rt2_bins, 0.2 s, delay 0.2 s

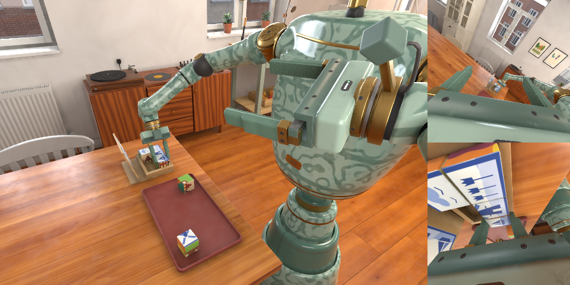R 416 -435 53, 1 56 -83, -100 0 -1, 44. L 429 145 533, 38 -92 -7, -87 -39 30, 110. Base. Camera 638 394 649, -42 -74 -53, -87 49 0

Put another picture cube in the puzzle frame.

0 128 128 128 128 128 130 118 128 128 128 128 128 128 0 128 128 128
